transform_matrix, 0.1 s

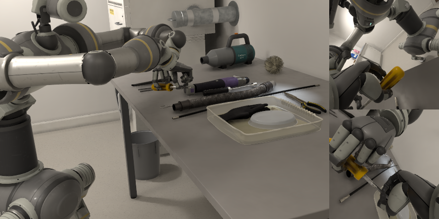R 634 290 120, 21 4 -98, 29 95 10, 0, tips 15 31 90, 16 44 92, 5 37 56, -8 34 51, -18 34 46. L 530 320 112, 17 -18 -97, 32 94 -12, 24, tips 12 -21 104, 20 -57 105, 5 -58 105, -9 -36 47, -18 -35 43. Camera 1237 -982 517, -45 83 -32, 89 46 -6
right matrix: -0.934 0.289 0.211 0.634 0.303 0.952 0.036 0.290 -0.191 0.097 -0.977 0.120; gripper: 0.000; thumb: 0.015 0.031 0.090; index: 0.016 0.044 0.092; middle: 0.005 0.037 0.056; ring: -0.008 0.034 0.051; little: -0.018 0.034 0.046
left matrix: -0.933 0.319 0.168 0.530 0.289 0.940 -0.179 0.320 -0.215 -0.118 -0.969 0.112; gripper: 0.024; thumb: 0.012 -0.021 0.104; index: 0.020 -0.057 0.105; middle: 0.005 -0.058 0.105; ring: -0.009 -0.036 0.047; little: -0.018 -0.035 0.043

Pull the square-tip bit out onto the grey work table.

right matrix: -0.933 0.291 0.214 0.648 0.305 0.952 0.035 0.285 -0.193 0.098 -0.976 0.122; thumb: 0.016 0.042 0.084; index: 0.018 0.033 0.084; middle: 0.005 0.037 0.054; ring: -0.008 0.034 0.049; little: -0.018 0.034 0.045
left matrix: -0.933 0.320 0.166 0.529 0.291 0.940 -0.179 0.320 -0.213 -0.119 -0.970 0.112; gripper: 0.009; thumb: 0.014 -0.042 0.097; index: 0.019 -0.046 0.102; middle: 0.004 -0.047 0.101
